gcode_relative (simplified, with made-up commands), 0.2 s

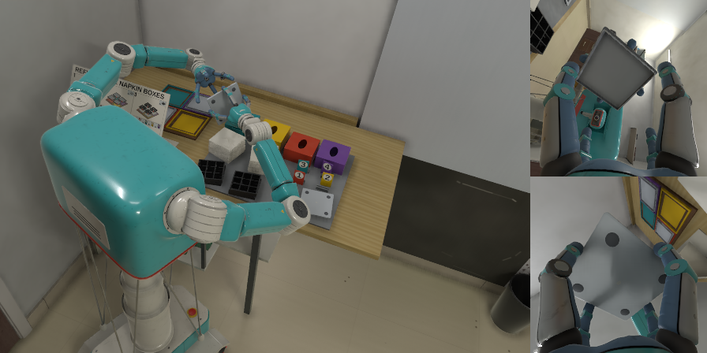R 496 91 1114, 31 94 -14, -94 29 -18, 119, tips 0 -67 123, 66 0 123, 0 66 124, -64 0 124. L 511 172 1129, -35 -94 0, 84 -31 44, 126, tips 0 72 124, 73 0 123, 0 -73 123, -73 0 123. Base. Camera -425 -781 2023, 58 42 -70, 66 -75 9

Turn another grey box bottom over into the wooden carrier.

T1 G91 G1 X-1.3 Y16.7 Z12.5 A5.5 B-0.4 C-1.3 S104.0
T1 M100 (index) -0.8 -1.0 0.1
T2 G91 G1 X0.3 Y-0.2 Z-0.4
